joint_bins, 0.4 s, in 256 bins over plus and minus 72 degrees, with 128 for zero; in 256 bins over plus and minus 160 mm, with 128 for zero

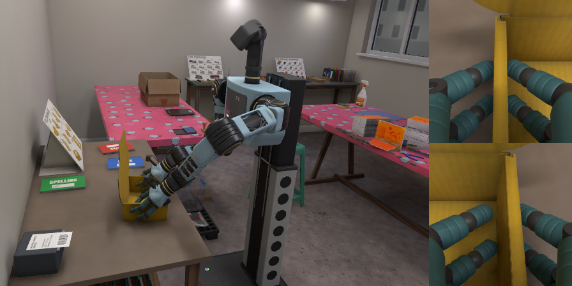R joints -5 -4 -33 104 -43 -70 137, 483 -92 35, 71 -23 -67, -25 -97 7, 15, tips 18 -14 129, 19 17 130, -19 16 130, -19 -11 128. L joints 91 31 -137 106 5 -49 -152, 534 122 40, 74 -17 -65, -23 -97 -1, 6, tips 19 11 131, 19 -11 130, -19 -10 131, -19 11 131. Torso joints 693. Base. Camera 704 1252 729, -36 -87 -34, -93 36 6

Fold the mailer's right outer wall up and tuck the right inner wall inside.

128 128 128 128 128 128 128 4 128 128 128 128 129 128 128 129 128 128 127 129 128 128 128 128 128 128 128 0 128 128 128 128 128 128 128 128 128 128 128 128 128 128 128 128
